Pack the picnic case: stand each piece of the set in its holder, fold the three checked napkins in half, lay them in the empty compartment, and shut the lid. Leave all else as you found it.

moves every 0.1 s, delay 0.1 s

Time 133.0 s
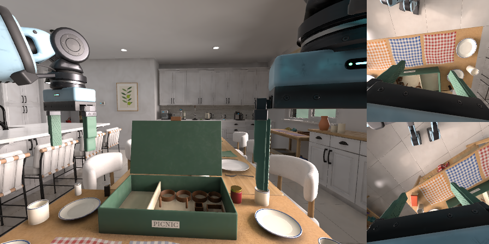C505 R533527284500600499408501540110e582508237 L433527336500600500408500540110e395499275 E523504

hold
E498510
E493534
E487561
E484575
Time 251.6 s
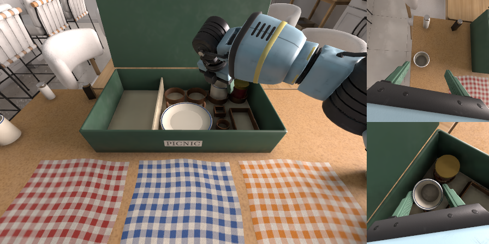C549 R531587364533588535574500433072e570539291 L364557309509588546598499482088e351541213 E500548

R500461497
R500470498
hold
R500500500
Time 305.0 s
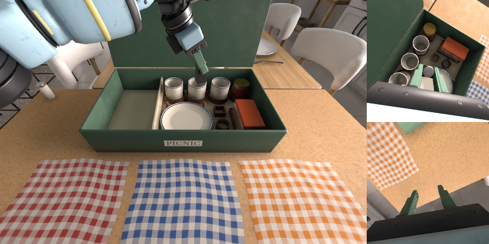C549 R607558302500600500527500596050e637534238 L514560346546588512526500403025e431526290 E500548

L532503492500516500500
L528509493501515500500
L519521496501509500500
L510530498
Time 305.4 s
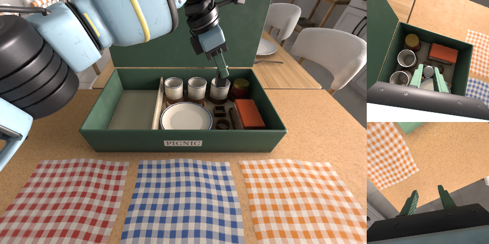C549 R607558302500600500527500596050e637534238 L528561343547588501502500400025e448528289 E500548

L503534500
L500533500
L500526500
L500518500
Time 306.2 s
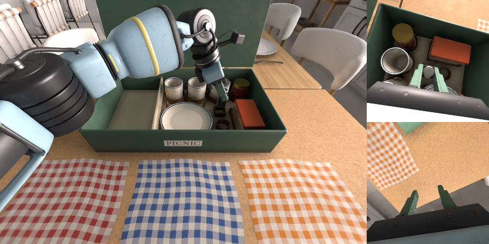C549 R607558302500600500527500596050e637534238 L531580342547588500500501400025e447539291 E500548

L501500500
L501502499
L500504498
L499505499
L500504499
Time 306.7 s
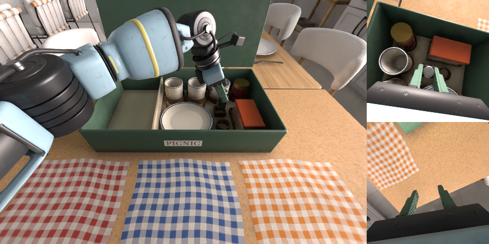C549 R607558302500600500527500596050e637534238 L531582342547588500499501400025e447539291 E500548

L500504499
L500504499
L500504499
L500504499
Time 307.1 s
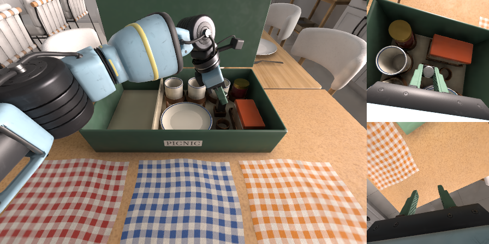C549 R607558302500600500527500596050e637534238 L531583341547588500499501400025e446540291 E500548

L500504500
L500504501
L500503500
L500503500
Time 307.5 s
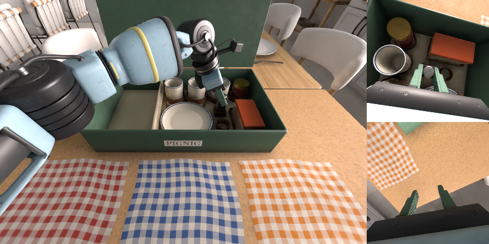C549 R607558302500600500527500596050e637534238 L531585341547588500499500400025e446541291 E500548

L500503500
L500503500
L500503500
L500503500
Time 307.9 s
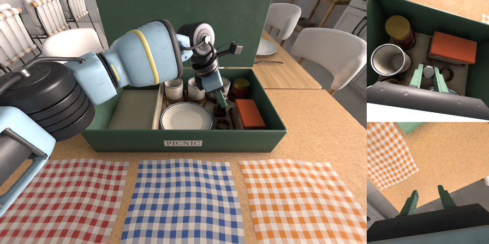C549 R607558302500600500527500596050e637534238 L531586341547588500499501400025e446542291 E500548

L500504500
L500504500
L500503500
L500503500
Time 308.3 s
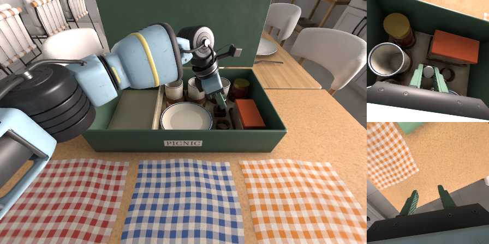C549 R607558302500600500527500596050e637534238 L531588341547588500499501400025e446543291 E500548

L500504500
L500504500
L500500500
hold
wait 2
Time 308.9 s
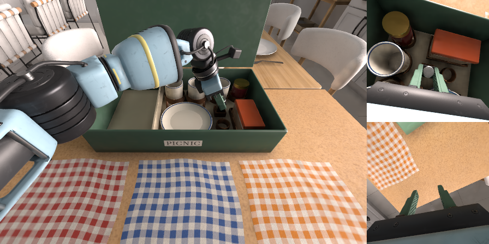C549 R607558302500600500527500596050e637534238 L531589341547588500499501400025e446543291 E500548

hold
hold
L500500500500500500510
hold
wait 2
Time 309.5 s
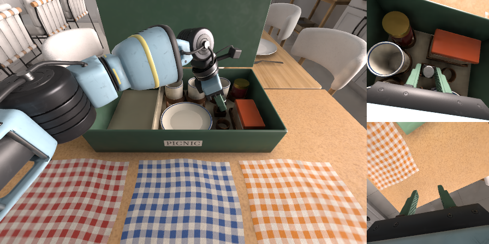C549 R607558302500600500527500596050e637534238 L531589341547588500499501400035e446543291 E500548

L500488500
L500475500
L500462500
L499456500
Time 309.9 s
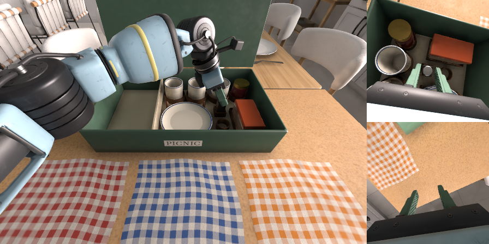C549 R607558302500600500527500596050e638534238 L531582341547588500500500400035e446541291 E500548

L491460501500498500500
L481469503499495500503
L468481506499490500500
L458492508500486500500
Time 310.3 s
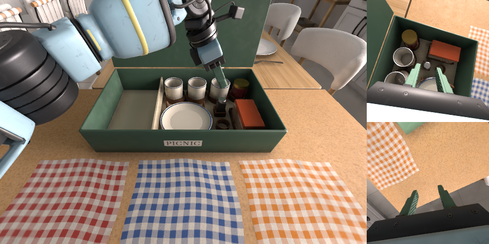C549 R607558302500600500527500596050e637534238 L525566342547588502505500400038e443532290 E500548

L452497508500485500500
L451498508499485500500
L451499509500485500500
L451499508500485500504
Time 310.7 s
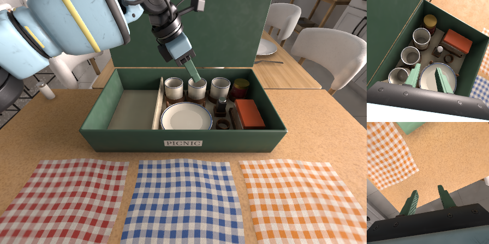C549 R607558302500600500527500596050e638534238 L504564346546588513528500404038e423530290 E500548

L450499508499485501500
L451499508499485501505e467495489
L451499509500485500500e467494487
L451498508500485500500
